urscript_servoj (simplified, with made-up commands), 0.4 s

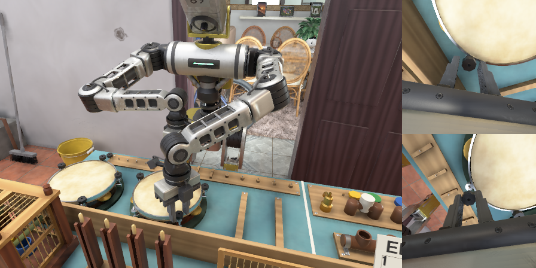R joints 72 23 -86 118 -106 95 -166, 321 -33 913, 0 0 -100, 98 -19 0, 22. L joints 90 7 -112 60 -79 71 106, 534 37 879, 0 0 -100, -81 58 0, 33. Torso joints 431. Base. Camera 998 214 1398, -85 -21 -48, -25 97 0
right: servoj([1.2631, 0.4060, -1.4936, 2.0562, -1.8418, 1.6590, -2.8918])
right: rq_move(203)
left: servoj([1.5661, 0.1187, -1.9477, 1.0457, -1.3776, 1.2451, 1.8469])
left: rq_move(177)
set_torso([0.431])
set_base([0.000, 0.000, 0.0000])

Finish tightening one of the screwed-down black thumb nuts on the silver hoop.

right: servoj([1.2372, 0.4099, -1.5211, 2.0436, -1.8809, 1.6320, -2.9012])
right: rq_move(255)
set_base([0.000, 0.000, -0.0002])
